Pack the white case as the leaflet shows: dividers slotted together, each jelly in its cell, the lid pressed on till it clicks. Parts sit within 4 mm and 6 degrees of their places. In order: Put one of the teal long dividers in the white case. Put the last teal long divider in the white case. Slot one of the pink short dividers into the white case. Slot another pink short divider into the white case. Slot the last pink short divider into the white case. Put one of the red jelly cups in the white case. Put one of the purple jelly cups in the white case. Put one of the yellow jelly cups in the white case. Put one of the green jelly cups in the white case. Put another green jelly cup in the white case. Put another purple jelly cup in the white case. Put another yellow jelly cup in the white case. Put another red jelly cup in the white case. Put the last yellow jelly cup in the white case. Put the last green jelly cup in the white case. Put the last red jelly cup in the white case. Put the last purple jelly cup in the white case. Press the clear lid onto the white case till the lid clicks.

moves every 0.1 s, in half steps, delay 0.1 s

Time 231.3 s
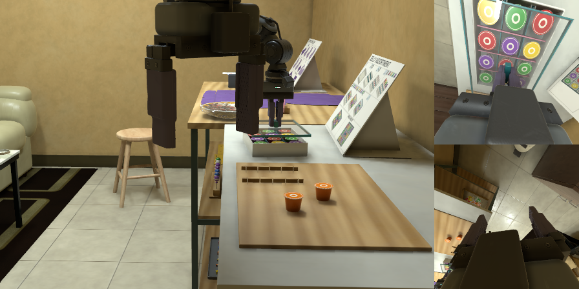C514 R497533380500600500419500441094e435432403 L545581629500600500600500508011e481486599

L494520519
L498516506
L502512501
L502508501
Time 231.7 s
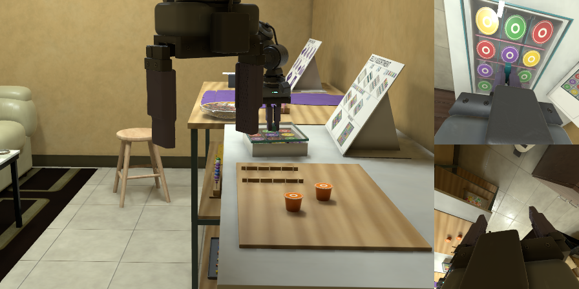C514 R497533380500600500419500441094e435432403 L545585633502600502600497507011e481486599

L503506503
L504502506
L506500508
L506500506
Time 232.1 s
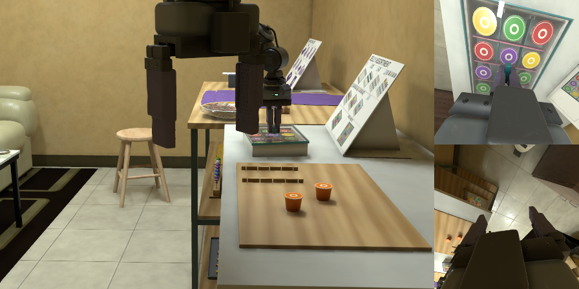C514 R497533380500600500419500441094e435432403 L545587633502600502600497507011e482486599

L506502506500500500500
L505504504497500501500
L503504503497500501500
L502504501499500502500
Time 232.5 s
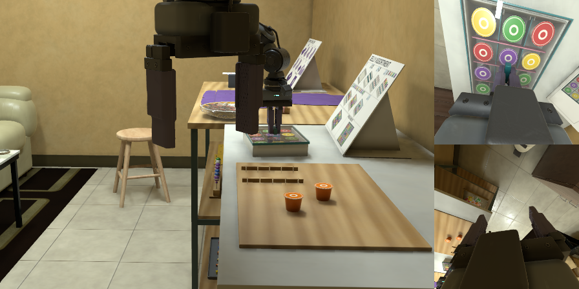C514 R497533380500600500419500441094e435432403 L546588634501600501600499507011e484486600

hold
hold
L500504500
L500510500
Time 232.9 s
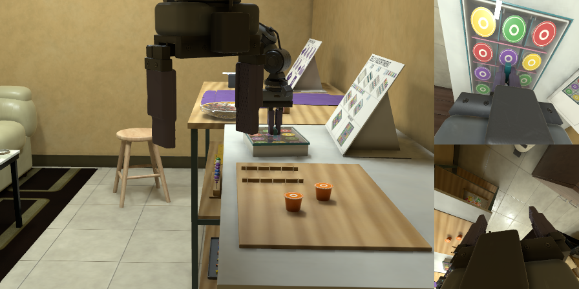C514 R497533380500600500419500441094e435432403 L546588634500600500600500507011e485486601

L500514500
L500518500
L500522500
L500526500
hold
L500524500
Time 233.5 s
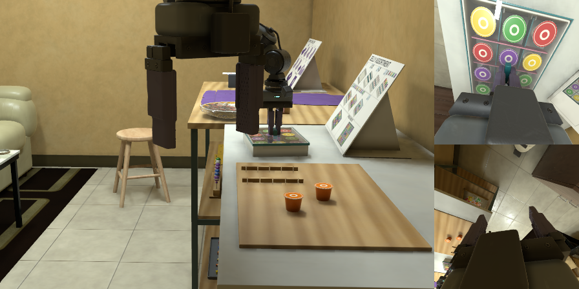C514 R498533380500600500419500441094e435432403 L546589634500600500600500507011e486486600

L500518500
L500508500
L500500500
L500492500
hold
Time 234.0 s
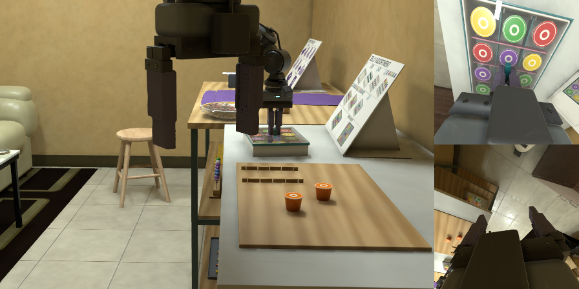C514 R497533380500600500419500441094e435432403 L546589634500600500600500507011e485487601

hold
L501494503
hold
hold
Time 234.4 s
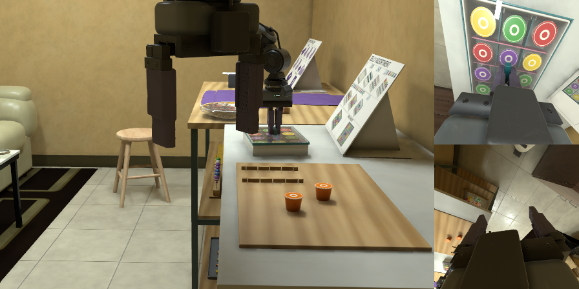C514 R497532380500600500419500441094e435432403 L546588634500600500600500507011e485486600

hold
L502500501
L502504501
L500504500
L500502500
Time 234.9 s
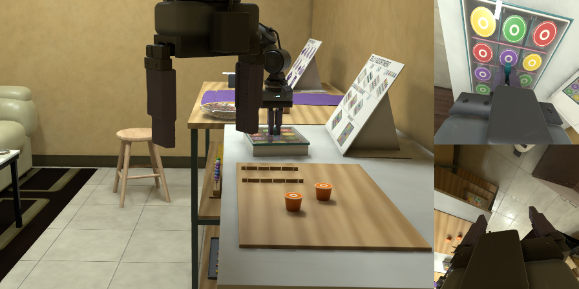C514 R497532380500600500419500441094e435432403 L546588634500600500600500507011e485486600

hold
hold
L500502500500500500534
hold
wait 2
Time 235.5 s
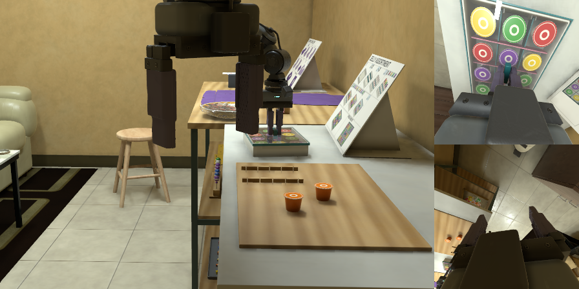C514 R497533380500600500419500441094e435432403 L546589634500600500600500507022e485486600

hold
hold
L498488499
L498462499
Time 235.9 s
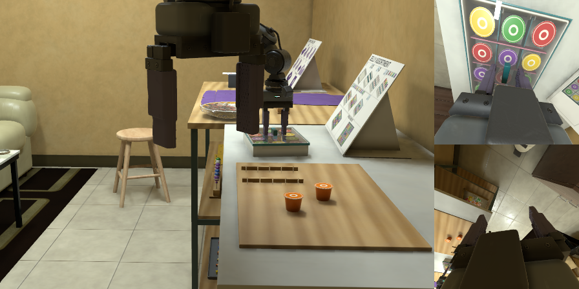C514 R498533380500600500419500441094e435432403 L546588634500600500600500507045e486487600

L493432502500500500515
L482412503
L461414502500500500500
L434430503e435460506
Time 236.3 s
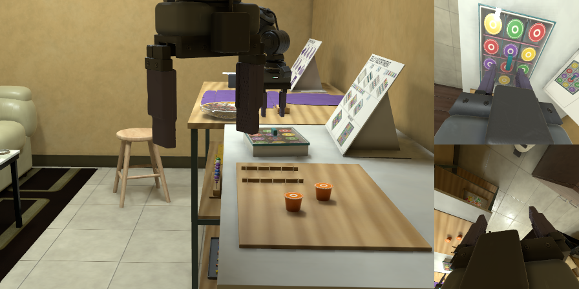C514 R498533380500600500419500441094e435432403 L543572634500600500600500507045e480484601

L425450503e431452511
L440464503e449464502
L464480501e470480496
L485492499
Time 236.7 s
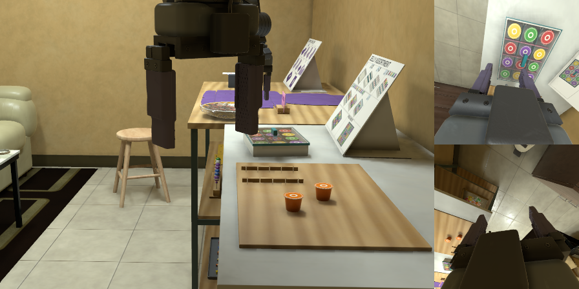C514 R497533380500600500419500441094e435432403 L529562634500600500600500508060e467476601

hold
hold
hold
hold
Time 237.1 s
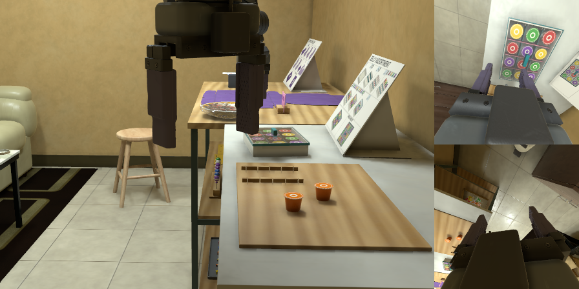C514 R497533380500600500419500441094e435432403 L528561634500600500600500507060e465475601

hold
hold
hold
hold
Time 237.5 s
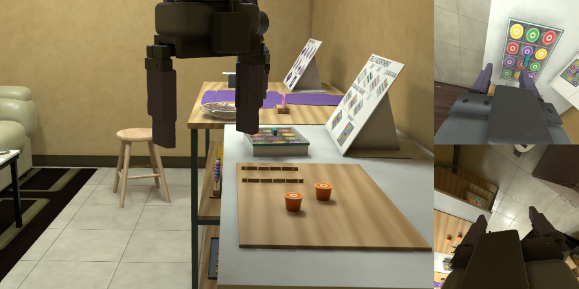C514 R497533380500600500419500441094e435432403 L528561634500600500600500507060e465475601

hold
hold
hold
hold
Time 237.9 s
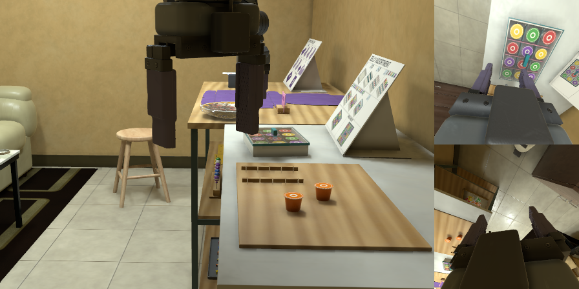C514 R497533380500600500419500441094e435432403 L528561634500600500600500507060e465475601

done
